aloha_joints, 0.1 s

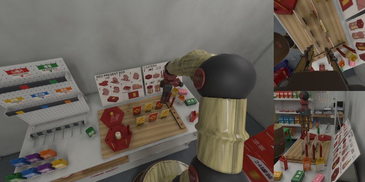R joints 8 8 27 95 1 50 -83, 565 -70 256, 0 1 -100, 96 -26 -1, 42. Torso joints 256. Camera 55 183 945, 66 -7 -75, -11 -99 0
[0.138, 0.134, 0.473, 1.657, 0.014, 0.880, -1.451, 0.32, 0.256]

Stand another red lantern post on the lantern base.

[0.222, 0.221, 0.453, 1.562, 0.002, 0.902, -1.751, 0.32, 0.256]
